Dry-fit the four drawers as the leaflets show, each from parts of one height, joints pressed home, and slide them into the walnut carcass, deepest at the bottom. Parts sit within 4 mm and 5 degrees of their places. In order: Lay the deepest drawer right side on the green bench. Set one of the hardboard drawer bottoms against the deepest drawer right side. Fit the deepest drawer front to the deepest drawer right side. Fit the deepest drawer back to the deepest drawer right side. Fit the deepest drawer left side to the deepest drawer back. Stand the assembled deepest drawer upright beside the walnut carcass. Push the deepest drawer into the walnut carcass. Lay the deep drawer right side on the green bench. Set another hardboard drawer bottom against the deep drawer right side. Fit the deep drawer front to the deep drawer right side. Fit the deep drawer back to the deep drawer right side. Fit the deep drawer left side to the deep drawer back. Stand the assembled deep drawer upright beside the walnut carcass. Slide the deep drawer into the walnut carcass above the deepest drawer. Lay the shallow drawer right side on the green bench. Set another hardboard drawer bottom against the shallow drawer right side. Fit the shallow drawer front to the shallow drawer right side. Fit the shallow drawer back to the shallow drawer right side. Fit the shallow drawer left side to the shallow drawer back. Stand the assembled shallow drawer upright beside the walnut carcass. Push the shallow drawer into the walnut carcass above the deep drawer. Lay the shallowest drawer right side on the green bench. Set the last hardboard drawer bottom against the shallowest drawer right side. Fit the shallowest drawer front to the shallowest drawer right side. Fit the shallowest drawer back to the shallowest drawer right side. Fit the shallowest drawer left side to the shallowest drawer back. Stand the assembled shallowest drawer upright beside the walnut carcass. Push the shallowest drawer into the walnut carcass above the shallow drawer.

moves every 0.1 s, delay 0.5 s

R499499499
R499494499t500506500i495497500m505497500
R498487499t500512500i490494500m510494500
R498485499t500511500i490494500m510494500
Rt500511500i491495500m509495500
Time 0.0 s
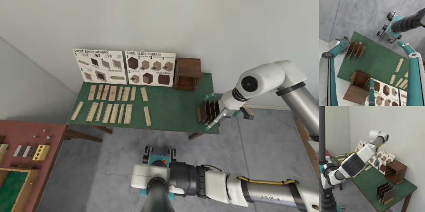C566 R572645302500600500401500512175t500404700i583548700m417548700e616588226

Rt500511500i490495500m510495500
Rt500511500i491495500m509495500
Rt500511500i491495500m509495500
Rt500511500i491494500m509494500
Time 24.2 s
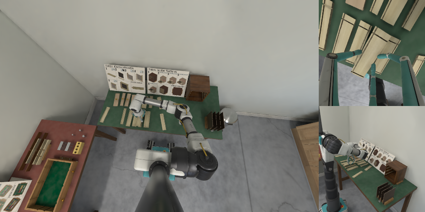C567 R452782341500600500598500481048t500458699i517517696m482517697e541702325

hold
hold
hold
hold
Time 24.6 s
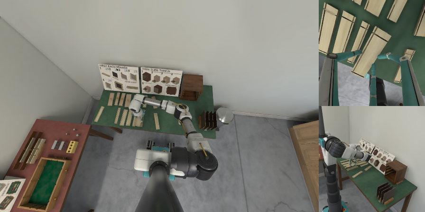C566 R450782341500600500598500481048t500458699i517517696m483518697e535702326

hold
hold
hold
hold
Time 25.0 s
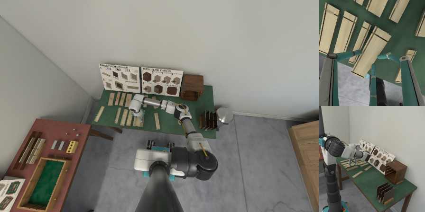C567 R453782340501600500598499481047t500458699i516517696m483517696e541702325

R513500503500498500500
R528501506500495500500m507487497
R546503511500492500500
R556503513500490500500
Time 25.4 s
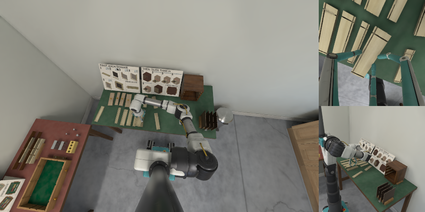C567 R453782340500600500598500481047t500458699i516517696m483517696e541702325

R562503515500489500500
R563503514500488500500
R563503515500488500500
R563504515500488499500
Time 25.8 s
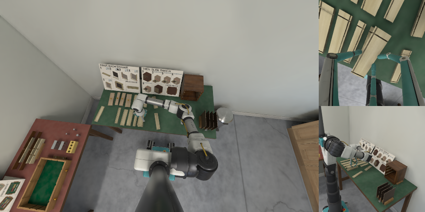C567 R461783342500600500599500486047t500458699i516517696m483517696e549702326

R563504515499489499500
R563504514499489499500
R563503515500489500500
R563503515500488500500
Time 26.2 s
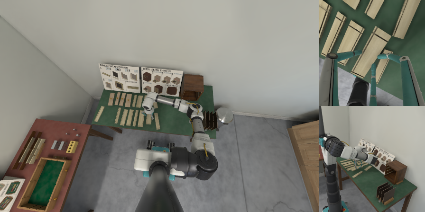C567 R482784348500600500600500500047t500458699i516517696m483517696e568699325

R563503515500488500500
R563503515500488500500
R562503515500489500500
R559504514500489499500
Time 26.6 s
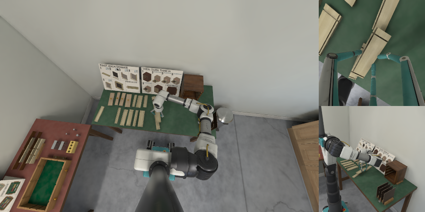C567 R503786353500600500599500513047t500458699i516517696m483517696e585696322

R548507511500491499500
R535511508500493499500
R520515505
R509515501
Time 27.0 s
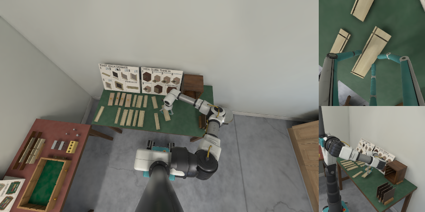C567 R525787359500600500596500527047t500458699i516517696m483517696e600692315

R502511500
Ri492487497m507486497
hold
R499499499
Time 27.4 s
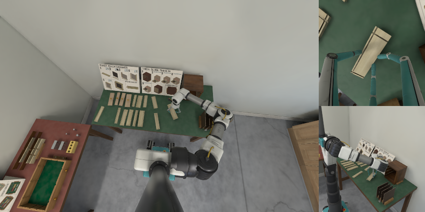C567 R538791362500600500594500535047t500458699i516517696m483517696e606691311

Rm509488496
hold
hold
Rt500516498i494491498m506491498
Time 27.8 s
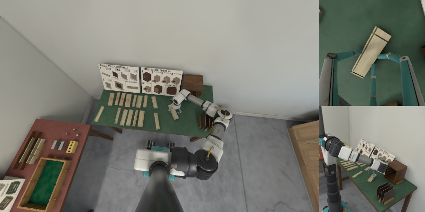C567 R539794362500600500593500536048t500458699i516517697m482517697e605692311

Rt500506499i498497499m502497499
Rt500499500i501500500m499500500
Rt500499500i501500500m499500500
Rt500498500i502500500m498500500
Rt500498500i502501500m498501500
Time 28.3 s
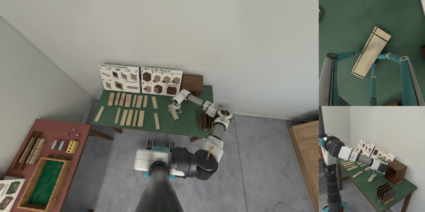C567 R539794362500600500593500535048t500458699i517517697m483518696e606692311

Rt500495500i508503501m492503501
Rt500492501i518506502m483506502
Rt500495500i517504502m483504502
Rt500500501i512502501m488502501
Rt500503500
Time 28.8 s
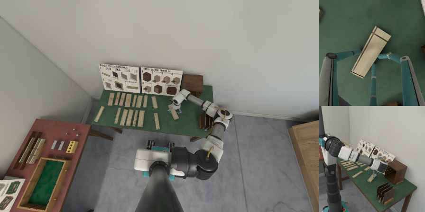C567 R539794362500600500593500535053t500455699i518519697m481519697e606692311

Rt500504500i503500500
R499497499t500504499
R499492499500500501500t500502500
R499485499
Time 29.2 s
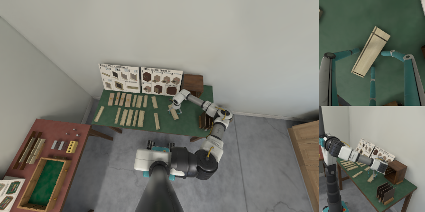C567 R539794362500600500593500535080t500448699i536524699m463524699e606692311

R499479499
R500478499
R499483499
hold
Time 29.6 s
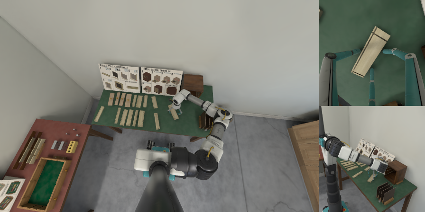C567 R539793362500600500593500535080t500453699i540523699m461524699e606692311

hold
hold
hold
R510493495500502500500t500506500i495497500m504497500
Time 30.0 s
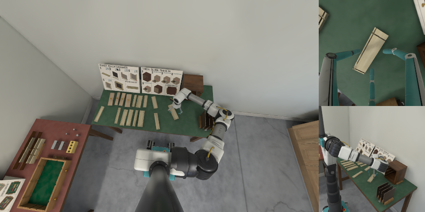C567 R539787362499600500593500535080t500453699i540523699m461524699e608689311

R522486489500504500500t500511500i491494500m509494500
R535478484501507500500t500512500i490494500m510493500
R542472480500509500500t500512500i490494500m510494500
R546467479500510500500t500512500i490494500m510494500
R546464478499509500500t500512500i490494500m510494500
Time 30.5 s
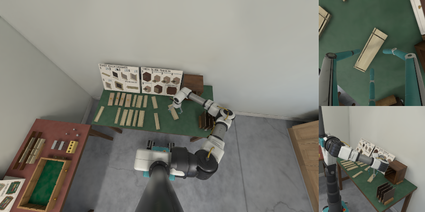C567 R539786362499600500594501535080t500453700i540523699m461524699e608689310

R545462479500509499500t500505500i491495500m509495500
R544461480500509499500t500505500i496498500m503498500
R544461479499509499500t500502500
R545461480499509500500t500508498i493496498m506496498
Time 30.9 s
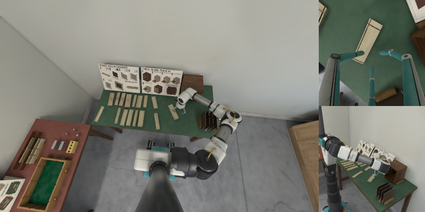C567 R551779357499600501596500528049t500470700i527516699m473516699e620683301

R545461479499509500500t500501500i499499500m501499500
R546464478499510500500t500503499i496498499m504498499
R548468478500510500500t500497501i503502501m498501501
R550474477500510500500i502501501
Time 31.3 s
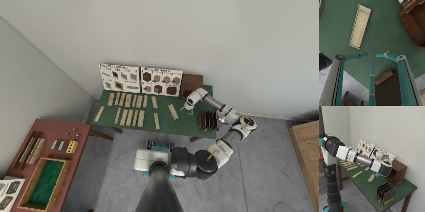C567 R567766351500600501599500517029t500479700i518510699m482510699e631675288

R552485476500510499500
R551496476499510499500m499501501
R544505480499509499500
R534508485499507500500
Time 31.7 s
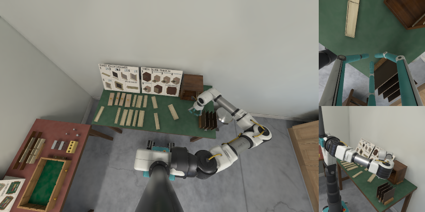C566 R582754344499600501600501506020t500483699i514508698m485508698e639668274

R519506491500505500500
R509503495
hold
hold
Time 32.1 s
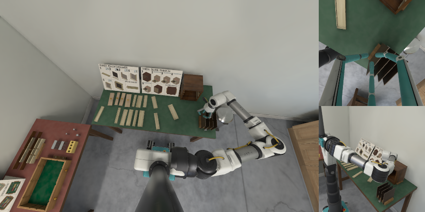C566 R600750337500600501600500494026t500481699i517510700m483510699e644663259

hold
R495504499t500502500i498499500m502499500
R493510498t500504499i494497498m506496498
R493515498t500501500i499499500m502499500
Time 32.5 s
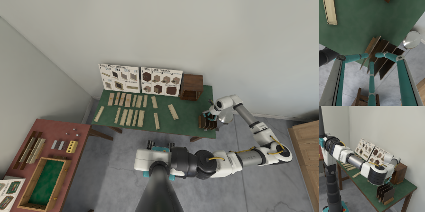C566 R607752334500600500599500489026t500481699i517510700m483510700e644663254

R495517499
R498517499i502501501m498501501
R498515499
R499510499
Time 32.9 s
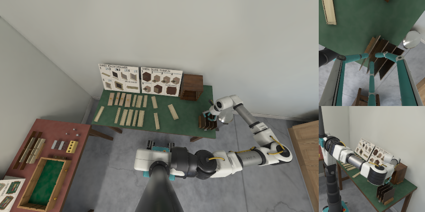C566 R606754334500600500599500489021t500483699i514508699m485508699e644663255

hold
hold
hold
hold
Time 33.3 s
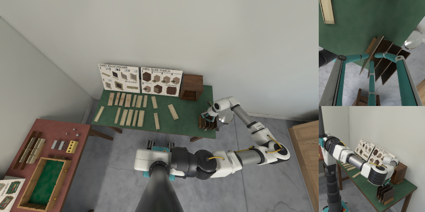C566 R605760334500600500599500489021t500483699i515508699m485508700e644665256

hold
hold
R499498499
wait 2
Rt500505500i496498500m505498500
hold
Rt500505500i496498500m505497500
Rt500505500i496498500m504497500
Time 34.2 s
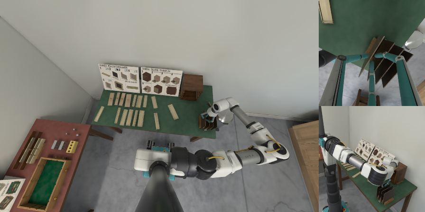C566 R605761333500600500599500489021t500483699i515508699m485508700e644665256

Rt500505500i496498500m504497500
Rt500505500i496498500m505497500
Rt500500499i496497500m500499500
Rt500499500i496497500
Rt500502499i499499499m502498499
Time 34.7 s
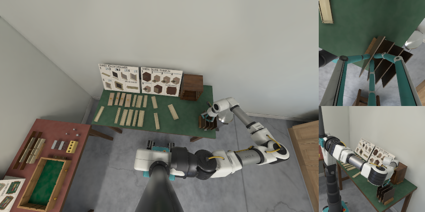C566 R605761333500600500599500489010t500488699i510506699m491506700e644665256

Rt500513495i487492493m516491493
Rt500524490i474484485m529483485
Rt500530486i465479478m536478478
R498493499i466479479
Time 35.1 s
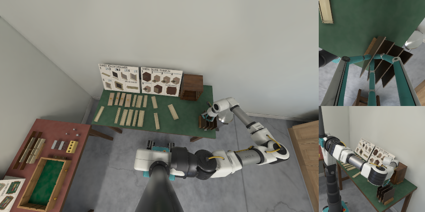C566 R605761333500600500599500489004t500490700i506504700m493504700e644665256

R498484499
R498476500
R499473499
R499478499499500500500
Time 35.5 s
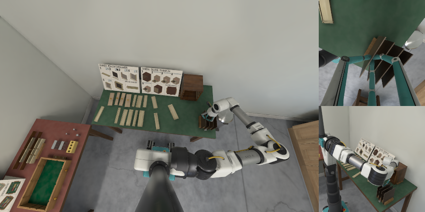C566 R605761333500600500599500489000t500493698i504503698m496503699e644665256

R499486499
hold
hold
R499498499
